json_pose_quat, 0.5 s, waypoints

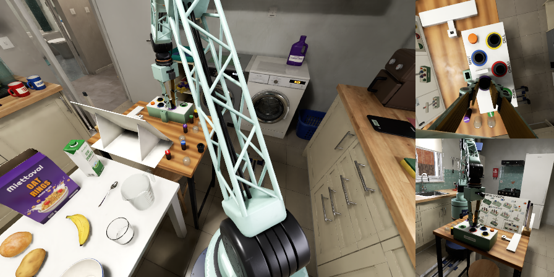R 840 -310 118, 0 0 -100, 9 -100 0, 32. Base. Camera 39 152 659, 52 -51 -69, -70 -71 0
{"arm": {"position": [0.840, -0.310, 0.118], "rotation": [0.002, -0.999, -0.044, 0.002], "gripper": 0.032}, "base": [0.000, 0.000, 0.000]}

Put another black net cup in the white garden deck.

{"arm": {"position": [0.840, -0.310, 0.111], "rotation": [0.002, -0.999, -0.043, 0.000], "gripper": 0.027}}
